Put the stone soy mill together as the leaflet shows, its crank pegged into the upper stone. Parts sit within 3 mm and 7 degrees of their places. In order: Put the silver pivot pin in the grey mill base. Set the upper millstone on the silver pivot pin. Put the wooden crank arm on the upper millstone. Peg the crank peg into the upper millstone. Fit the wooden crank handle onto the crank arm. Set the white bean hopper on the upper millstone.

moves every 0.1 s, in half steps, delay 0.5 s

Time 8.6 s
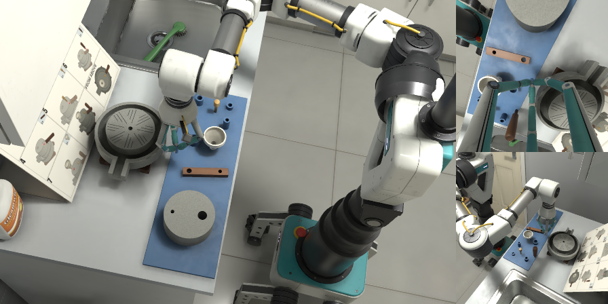C560 R498758398500600500403500524005t500491699i508505699m492504699e544700476

R428518523
R457520514501498504500
R479514505
hold
hold
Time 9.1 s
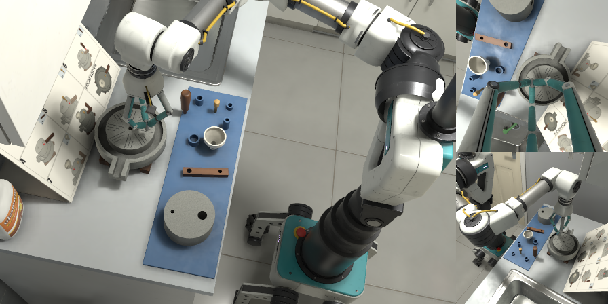C560 R475748406501600500403501524005t500491699i508505699m492504699e540689470

hold
hold
R503498497
R503500497
R503502497502500501500
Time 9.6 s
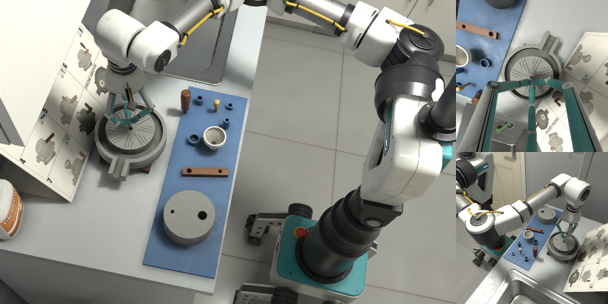C560 R470751407499600500403499523005t500491699i508505699m492504699e539690468

R503504497
R501504496
R501504496
R501504496
R503506497
R503508497
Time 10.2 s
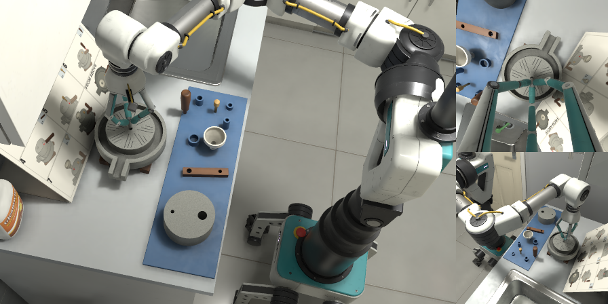C560 R470752407499600500403499523005t500491699i508505699m492504699e539691468

R501508498
R501510498
R501510498
R503510499
R503510499
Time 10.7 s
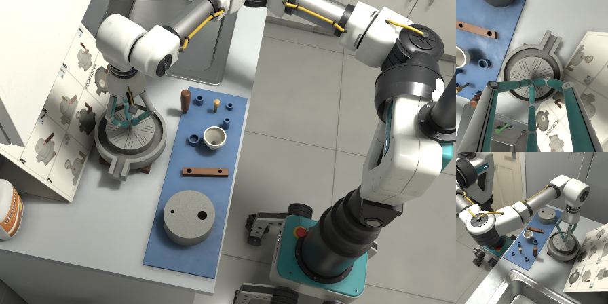C560 R471753407499600501403499523005t500491699i508505699m492504699e539692468

R503510499t500510497i486491494m514493494
R503510497
R501508496
hold
hold
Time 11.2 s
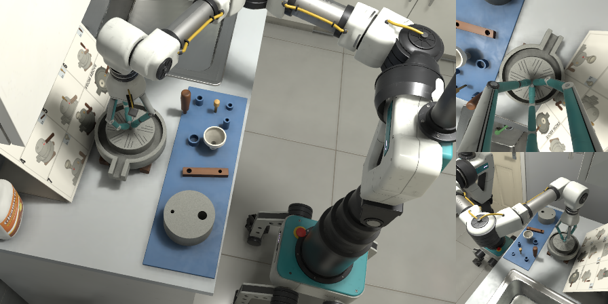C560 R470756407499600501403499523005t500491699i508505699m493505699e539693468

hold
Rt500507497i490493495m511495495
Rt500502499i496498499m504498499
R503496499t500499500i500501500m499500500
Rt500499500i501501500m499501500
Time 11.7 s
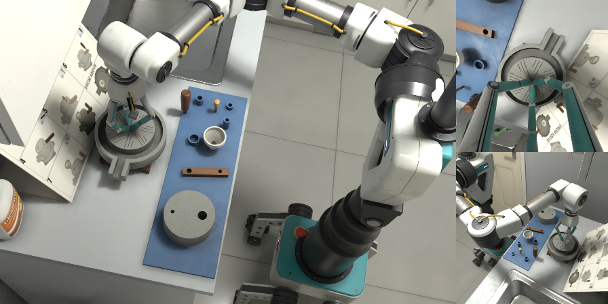C560 R470758407499600501403499523005t500491699i508505699m493505699e539694468

Rt500498500i501501500m498501500
Rt500498500i502501500m498501500
Rt500495500i505502500m495503500
Rt500489500i510505500m490505500
Rt500485500i513508500m487507500
Rt500483500i515509500m485509500
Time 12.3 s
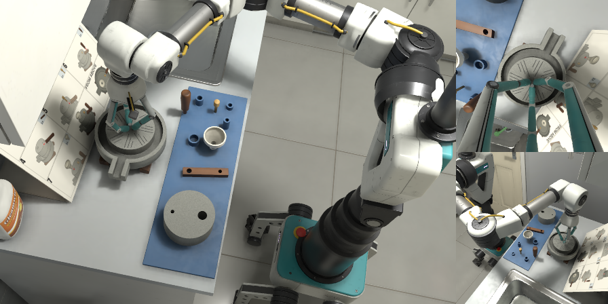C560 R471758407499600501403499523009t500489699i509506699m491506699e539694468

Rt500483500i515509500m485509500
Rt500483500i515509500m485509500
Rt500484500i515508500m485509500
Rt500484500i515508500m485509500
Rt500484500i515508500m485508500
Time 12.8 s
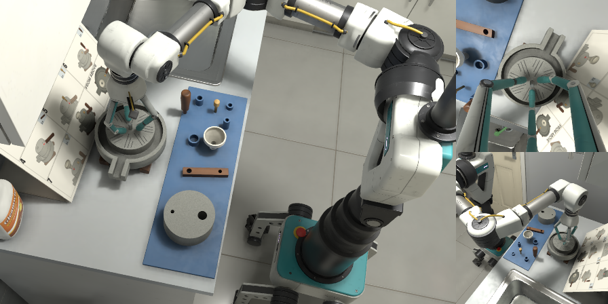C560 R471758407499600501403499523039t500474699i522513699m478513699e539694468

Rt500484500i515509500m485508500
Rt500484500i515509500m485508500
Rt500484500i515509500m485509500
Rt500484500i514508500m486508500
hold
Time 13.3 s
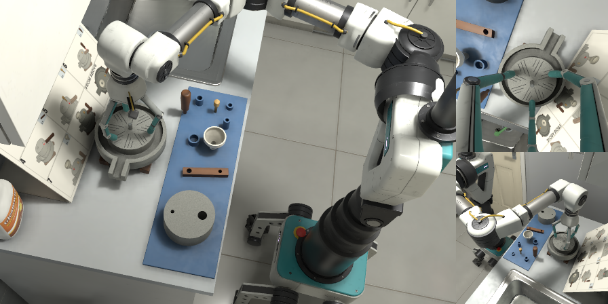C560 R471758407499600501403499523096t500445699i547527699m453527699e539694468

hold
hold
R501496496
R501488496
R503474497499500502500
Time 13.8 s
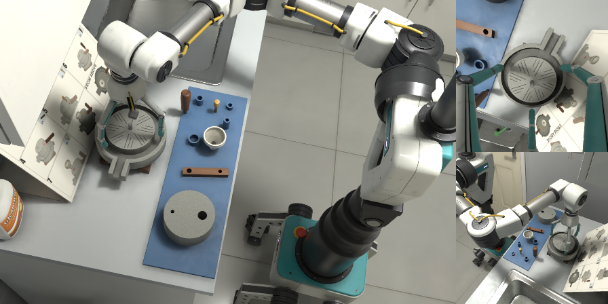C560 R471758407499600501403499523154t500416699i572542700m428542699e539694468

R508456494491500507500
R517442487479498516500
R532446475461494533500e562518594
R548458460443490547500e595552625
R564474444431486556500e622586635
R577484428430484560500e630606619
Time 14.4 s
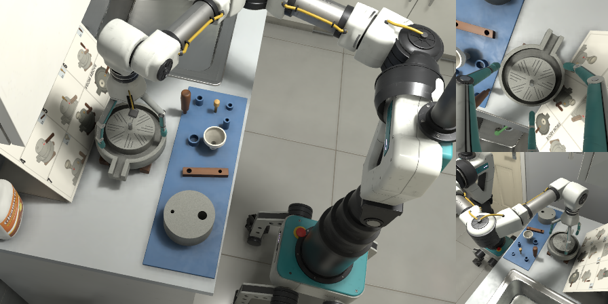C560 R471753406497600498403497523156t500415699i573542700m427542699e540693469

R583494411443482554500
R587502399459482545500
R585506388484482526500
R582510385508484507500
R575514380534484487500
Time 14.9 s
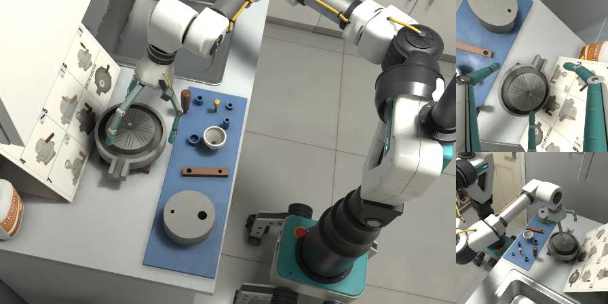C560 R479745396467586461406474522156t500415699i573542700m427542699e559704493

R567520384556484469500
R557526393571484457500e347390327
R548530407575486450500
R539534427568488452500
R530534445557492461500
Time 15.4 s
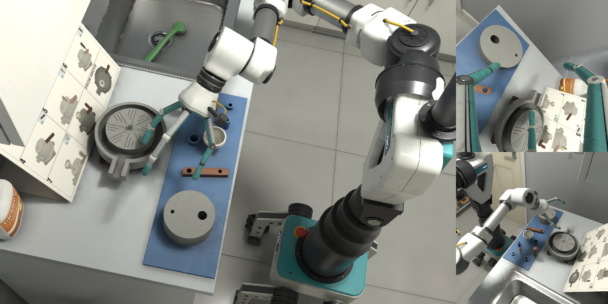C560 R496746372460576449409460513156t500415699i573542700m427542699e559715490

R520532467537494473500
R513526481521496484500
R506516494
R505508498503500499500
hold
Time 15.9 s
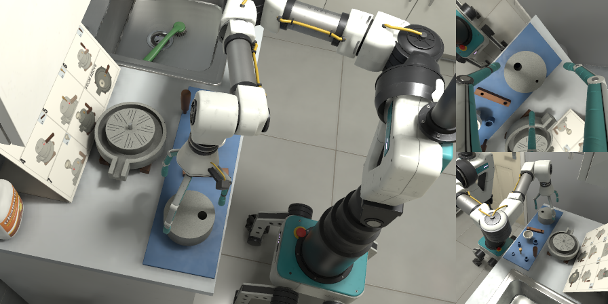C560 R508755356493599491401492490156t500415699i573542700m427542699e532695451

hold
R501498498
R501500498t500504500i498499500m503499500
R501506498t500506500i496498500m505498500
R501514498t500506500i496498500m504497500
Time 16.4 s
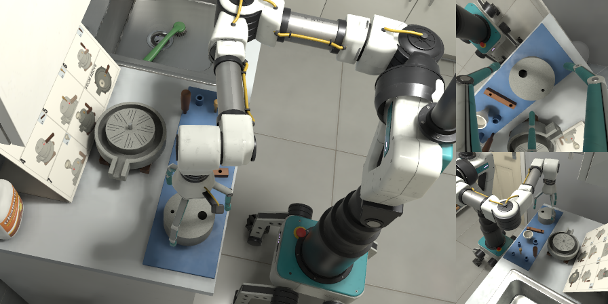C560 R510759354500600500401500489156t500415699i573542700m427542699e530695443

R501528498t500506500i496498500m504497500
R501540498t500506500i496498500m504497500
R500548500t500506500i496498500m505498500
R500550500t500506500i496497500m505498500
R500542500t500506500i496497500m505497500
R501530498t500506500i496497500m505497500
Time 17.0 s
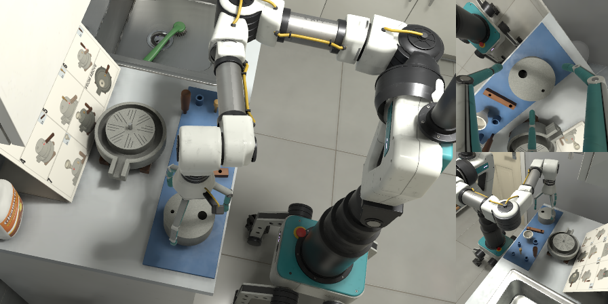C560 R510761354500600500401500489145t500422699i569540700m432539699e530696443

R501514498t500506500i496498500m505497500
Rt500506500i496498500m505497500
Rt500501500i496498500m505497500
R501500498i496498500m505497500
Ri496498500m500499500
